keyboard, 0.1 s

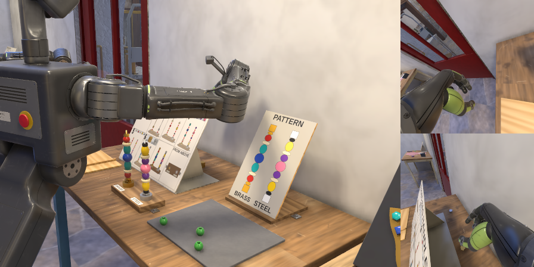R 26 311 1433, -54 84 7, 15 1 99, 20, tips 15 22 124, 16 72 125, 6 44 74, -9 40 66, -21 39 60. L -487 339 1630, 1 100 1, -31 1 -95, 25, tips 15 -27 125, 23 -67 125, 6 -66 126, -10 -40 66, -21 -39 60. Base. Camera 547, 0 27 96, 100 -2 0

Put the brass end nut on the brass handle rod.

R> f19 j1
